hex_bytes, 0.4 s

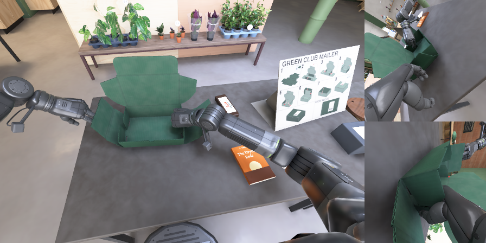R -1 567 474, -1 72 69, -100 6 -7, 0, tips 16 36 124, 22 48 125, 6 48 124, -10 43 55, -22 42 51. L -378 508 409, -2 97 26, -100 0 -6, 56, tips 15 -11 124, 24 -82 125, 7 -82 125, -10 -40 66, -21 -39 60. Base. Head -10 48. Camera 595, 1 77 64, 100 -1 0

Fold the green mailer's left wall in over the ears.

800800800800800800FFF80080080080080080080882681C80080080080080080078856F637800800800695800800800800800800800800800800800800800800800800800800800800
